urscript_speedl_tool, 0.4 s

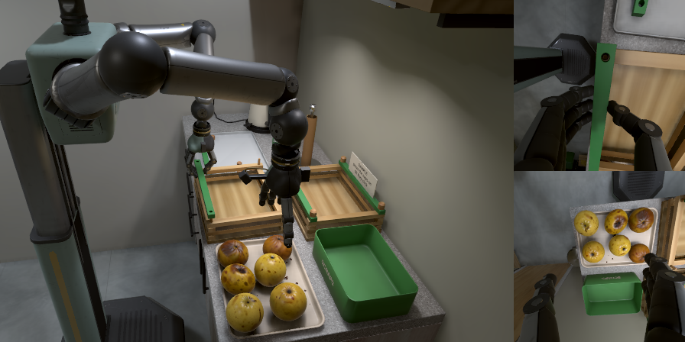R 79 561 704, 0 100 0, -21 0 98, 126, tips 0 -75 145, 23 74 147, 0 74 147, -23 74 147. L -168 741 1184, -6 100 -3, 96 7 26, 16, tips 0 19 144, 23 -15 146, 0 -15 146, -23 -15 146. Base. Camera 863, 3 53 85, 100 -5 0

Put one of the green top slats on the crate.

speedl(in_tool([0.000, 0.000, 0.000, 0.00, 0.00, 0.00]), a=5) # right
rq_move(0) # right
set_thumb([0.000, 0.000, 0.000]) # right
set_index([0.000, 0.000, 0.000]) # right
set_middle([0.000, 0.000, 0.000]) # right
set_ring([0.000, 0.000, 0.000]) # right
speedl(in_tool([-0.002, 0.001, 0.016, 0.00, 0.00, 0.00]), a=5) # left
rq_move(252) # left
set_thumb([0.000, 0.000, 0.000]) # left
set_index([0.000, 0.000, 0.000]) # left
set_middle([0.000, 0.000, 0.000]) # left
set_ring([0.000, 0.000, 0.000]) # left
set_base([0.000, 0.000, 0.000])
